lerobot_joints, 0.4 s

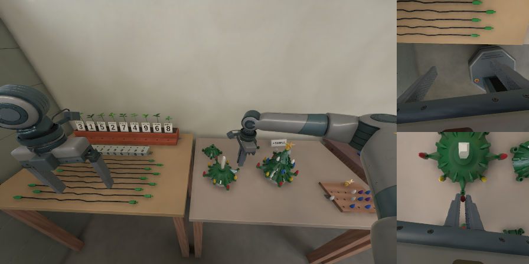R joints 93 50 -102 105 89 -80 -30, 590 -289 841, 0 0 -100, 100 -8 0, 12. L joints 136 59 -123 134 112 -81 66, 416 301 1014, 0 0 -100, 0 -100 0, 128. Torso joints 636. Base. Camera 142 -11 1379, 81 -10 -58, -12 -99 0
{"right_j1.pos": 93.2, "right_j2.pos": 49.5, "right_j3.pos": -102.4, "right_j4.pos": 105.4, "right_j5.pos": 89.1, "right_j6.pos": -79.6, "right_j7.pos": -29.5, "right_grip.pos": 9, "left_j1.pos": 136.4, "left_j2.pos": 59.5, "left_j3.pos": -123.3, "left_j4.pos": 134.0, "left_j5.pos": 111.5, "left_j6.pos": -81.2, "left_j7.pos": 66.3, "left_grip.pos": 100, "t1.pos": 636.4, "forward.pos": 0.0, "left.pos": 0.0, "turn_left.pos": 0.0}

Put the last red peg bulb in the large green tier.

{"right_j1.pos": 91.7, "right_j2.pos": 49.4, "right_j3.pos": -102.8, "right_j4.pos": 105.0, "right_j5.pos": 87.8, "right_j6.pos": -78.3, "right_j7.pos": -29.6, "right_grip.pos": 8, "left_j1.pos": 137.1, "left_j2.pos": 59.4, "left_j3.pos": -123.0, "left_j4.pos": 133.6, "left_j5.pos": 112.5, "left_j6.pos": -81.8, "left_j7.pos": 65.9, "left_grip.pos": 100, "t1.pos": 629.5, "forward.pos": 0.0, "left.pos": 0.1, "turn_left.pos": 0.0}
